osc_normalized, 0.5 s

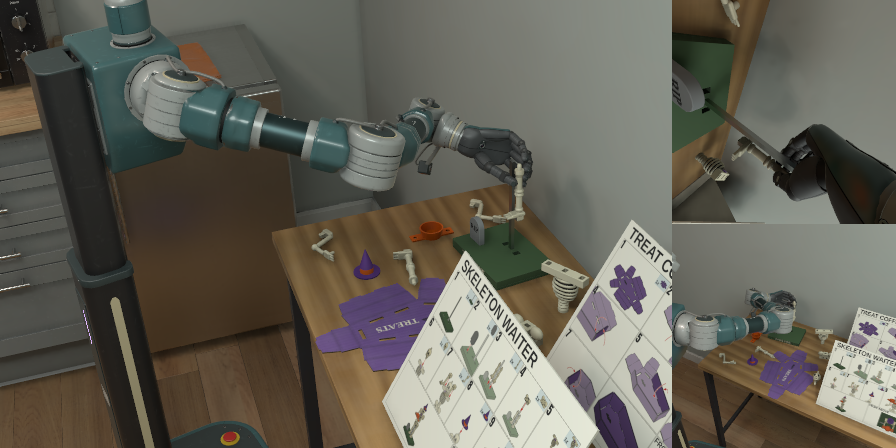R 640 -347 1004, -7 -97 -24, 98 -2 -19, 6, tips 15 37 124, 20 59 125, 4 57 125, -12 56 122, -28 54 110. Base. Camera -353 -1643 1903, 36 78 -51, 88 -47 -8

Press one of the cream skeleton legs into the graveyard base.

[0.006, 0.029, -0.372, 0.000, 0.000, 0.000, 1.00, 0.000, 0.000, 0.000, 0.000, 0.000, 0.000, 0.000, 0.000, 0.000, 0.000, 0.000, 0.000, 0.000, 0.000, 0.000, 0.000, 0.000, 0.000]
